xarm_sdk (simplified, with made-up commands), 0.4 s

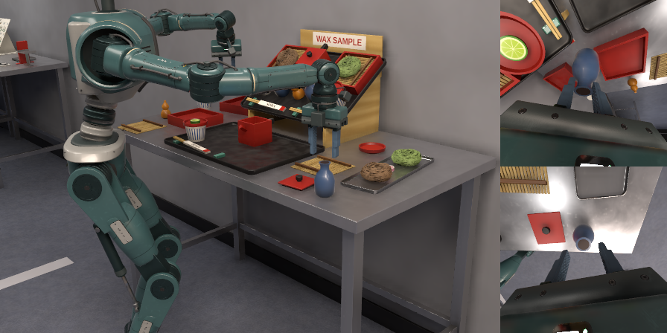R 596 -361 128, 0 0 -100, 77 -64 0, 54. L 393 414 219, 3 41 -91, -100 6 0, 31. Base. Camera 272 -1805 606, 8 94 -33, 99 -10 -3
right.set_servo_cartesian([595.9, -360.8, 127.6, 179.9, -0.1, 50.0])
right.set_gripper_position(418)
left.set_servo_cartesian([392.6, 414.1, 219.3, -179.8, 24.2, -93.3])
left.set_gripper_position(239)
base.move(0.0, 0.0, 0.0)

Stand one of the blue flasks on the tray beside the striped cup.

right.set_servo_cartesian([595.9, -360.9, 127.4, 179.9, -0.1, 50.0])
left.set_servo_cartesian([376.4, 293.7, 192.0, -180.5, 23.8, -90.8])
left.set_gripper_position(193)
